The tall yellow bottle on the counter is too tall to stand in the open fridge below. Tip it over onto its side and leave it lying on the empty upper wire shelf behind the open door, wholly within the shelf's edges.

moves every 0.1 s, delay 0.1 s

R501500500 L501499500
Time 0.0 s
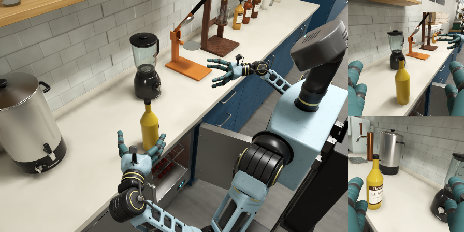C543 R547664494401507492491482598112t519434631i519566631m481566631r481434631e664696473 L478649378505507600600504495112t519566631i519434631m481434631r481566631e532695316

R500500499498500501500
R499501498494499503500
R497502497486498506500
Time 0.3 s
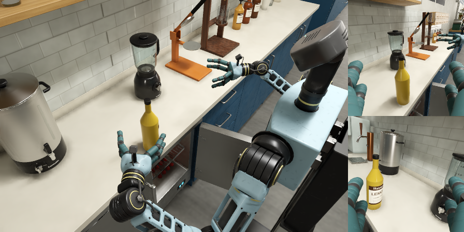C543 R547664494401507492491482598112t519434631i519566631m481566631r481434631e664696473 L478648378505507600600504495112t519566631i519434631m481434631r481566631e532695316

R494504496479497509500
R492506495473496512500 L502500499
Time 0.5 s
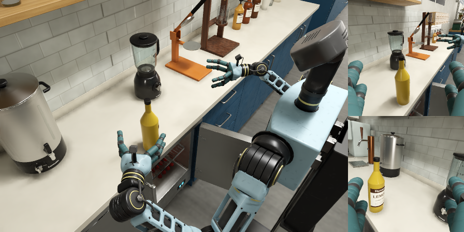C543 R546664493400504491490488599112t519434631i519566631m481566631r481434631e663697471 L478648378505507600600504495112t519566631i519434631m481434631r481566631e532695316

R490506494470496514500
R490506494468496514500
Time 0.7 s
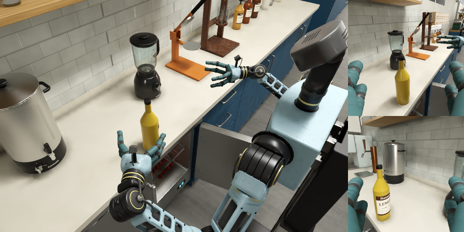C543 R545664493401498489489498599112t519434631i519566631m481566631r481434631e661700468 L478648378505507600600504495112t519566631i519434631m481434631r481566631e532695316

R489506494467496513500
R489506494467497512500
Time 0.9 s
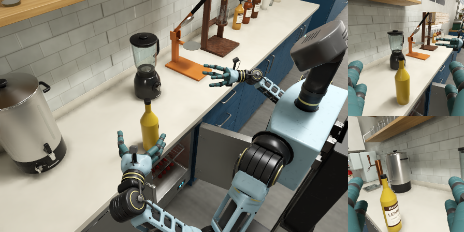C543 R543666492402486488485519597112t519434631i519566631m481566631r481434631e658704463 L478649378505507600600504495112t519566631i519434631m481434631r481566631e532695316

R489506494466497511500 L501499500
R489506494466497510500
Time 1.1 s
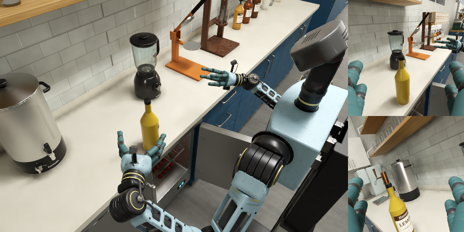C543 R541666491403476489481536591112t519434631i519566631m481566631r481434631e654706458 L478649378505507600600504495112t519566631i519434631m481434631r481566631e532695316

R489506493466496509500
R489505493466496508500
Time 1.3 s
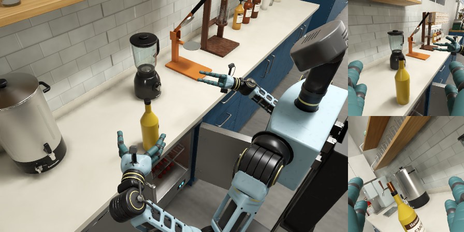C543 R539667490405470492478549585112t519434631i519566631m481566631r481434631e651708452 L478649378505507600600504495112t519566631i519434631m481434631r481566631e532695316

R489505493466496507500
R489505493465496506500
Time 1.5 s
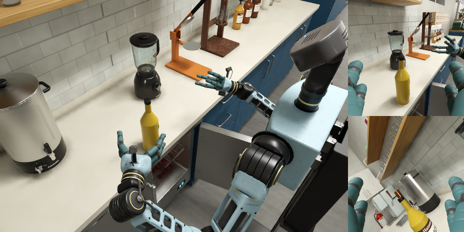C543 R537668489407464497473563573112t519434631i519566631m481566631r481434631e648710448 L478649378505507600600504495112t519566631i519434631m481434631r481566631e532695316

R488506494465496505500
R488506494465495504500
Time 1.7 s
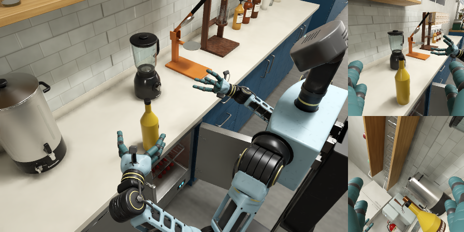C543 R534669488409460504468578554112t519434631i519566631m481566631r481434631e646710444 L478649378505507600600504495112t519566631i519434631m481434631r481566631e532695316

R487506493465495503500
R487506492465494502500
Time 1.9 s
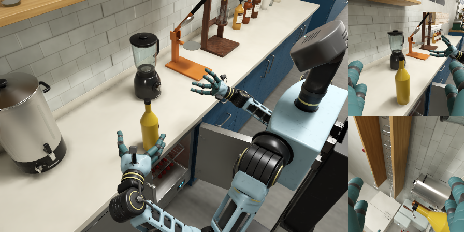C543 R532670487409459510464586536112t519434631i519566631m481566631r481434631e645710441 L478649378505507600600504495112t519566631i519434631m481434631r481566631e532695316

R487506492465494502500
R487506491466493501500
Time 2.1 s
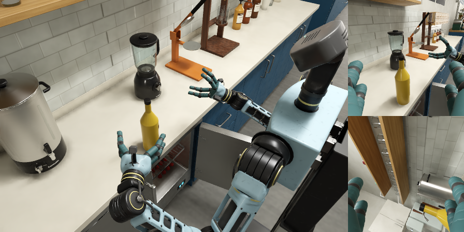C543 R529671486410460515462591516112t519434631i519566631m481566631r481434631e644710441 L478649378505507600600503495112t519566631i519434631m481434631r481566631e532695316

R486507491466492500500
R485508490466491498500
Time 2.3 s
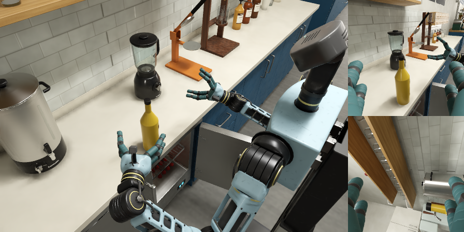C543 R527672484409463519461592496112t519434631i519566631m481566631r481434631e645710443 L478649378505507600600504495112t519566631i519434631m481434631r481566631e532695316

R485509490466491496500
R486509489467491493500
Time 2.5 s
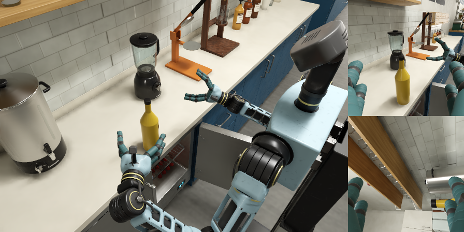C543 R524673482408467522462589475112t519434631i519566631m481566631r481434631e646710450 L478649378505507600600504495112t519566631i519434631m481434631r481566631e532695316

R486510488467491489500
R485510487469491486500
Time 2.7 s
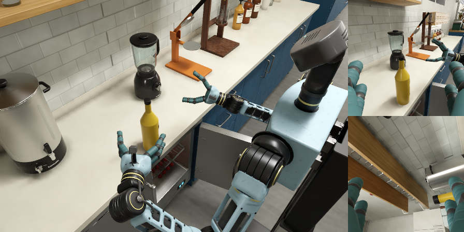C543 R522674481407472523465585461112t519434631i519566631m481566631r481434631e647707461 L478649378505507600600503495112t519566631i519434631m481434631r481566631e532695316

R485510487470492483500
R485509486472493480500
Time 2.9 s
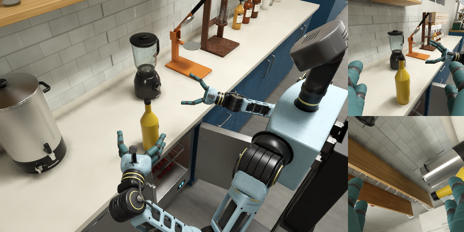C543 R518677478404484522474575439112t519434631i519566631m481566631r481434631e646703472 L478649378505507600600504495112t519566631i519434631m481434631r481566631e532695316

R486508485473493477500
R486508484474494475500
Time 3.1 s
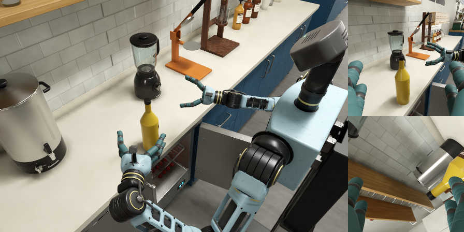C543 R515679476402498519484566427112t519434631i519566631m481566631r481434631e642698480 L478649378505507600600504495112t519566631i519434631m481434631r481566631e532695316

R486508484476494473500e462475526
R486507483478495472500
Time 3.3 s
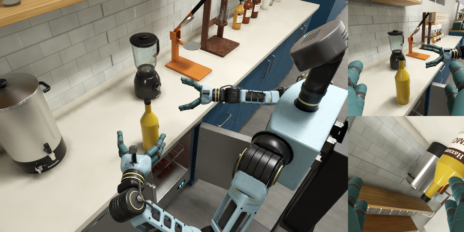C543 R513680474402510516493558419112t519434631i519566631m481566631r481434631e637693487 L478649378505507600600504495112t519566631i519434631m481434631r481566631e532695316

R486506482479495470500
R485506481481496469500
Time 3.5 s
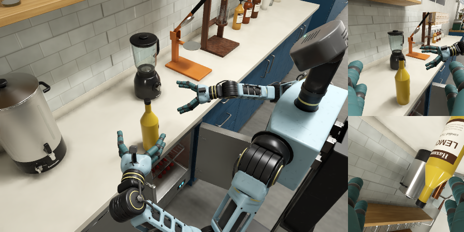C543 R510682472404527511503546411112t519434631i519566631m481566631r481434631e630690490 L478649378505507600600504495112t519566631i519434631m481434631r481566631e532695316

R484507481482497468500
R480509480484498468500
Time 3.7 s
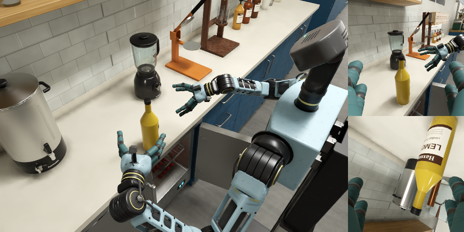C543 R508683469410544505512534407112t519434631i519566631m481566631r481434631e622686492 L478649378505507600600504495112t519566631i519434631m481434631r481566631e532695316

R475512480486499469500
R475513480489499473500
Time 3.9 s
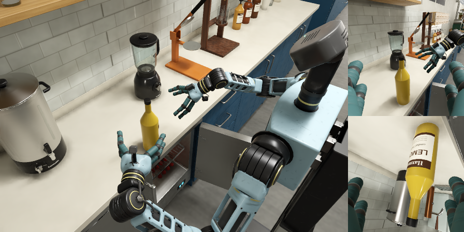C543 R504686465423563496520519404112t519434631i519566631m481566631r481434631e612682491 L478649378505507600600504495112t519566631i519434631m481434631r481566631e532695316

R479512484492499479500
R487508489495500486500
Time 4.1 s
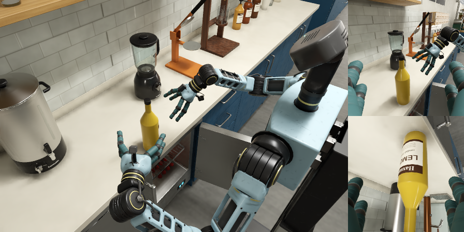C543 R500688462432573492522510403112t519434631i519566631m481566631r481434631e602679488 L478649378505507600600504495112t519566631i519434631m481434631r481566631e532695316

R495504495497500493500
hold
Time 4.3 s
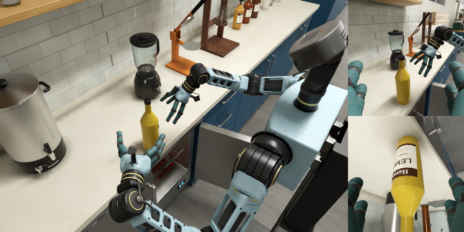C543 R497690459441580488523503403112t519434631i519566631m481566631r481434631e596676486 L477649378505507600600503495112t519566631i519434631m481434631r481566631e532695316

hold
hold
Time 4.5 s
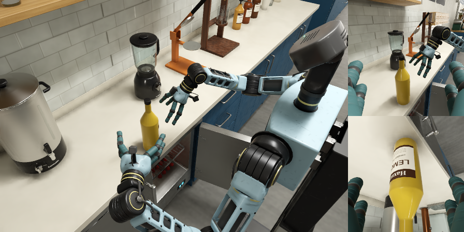C543 R496691458445582487523500403112t519434631i519566631m481566631r481434631e595675485 L478649378505507600600503495112t519566631i519434631m481434631r481566631e532695316

hold
hold
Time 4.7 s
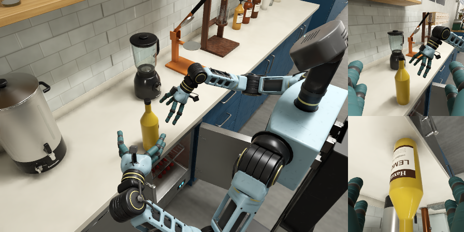C543 R496691459445582487523500403112t519434631i519566631m481566631r481434631e595675485 L478649378505507600600504495112t519566631i519434631m481434631r481566631e532695316

hold
R502499501
